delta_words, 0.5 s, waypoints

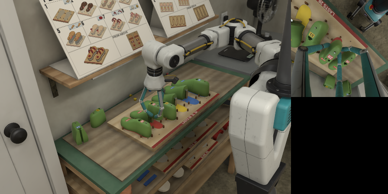R 6 686 963, -3 100 5, -52 2 -85, 31, tips 0 -43 199, 9 6 197, -10 5 197. Base. Camera 785, -3 53 85, 100 5 0

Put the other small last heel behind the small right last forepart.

R down 6 tipaway 0 close 15t500520497i495485495m502488497 B500500500
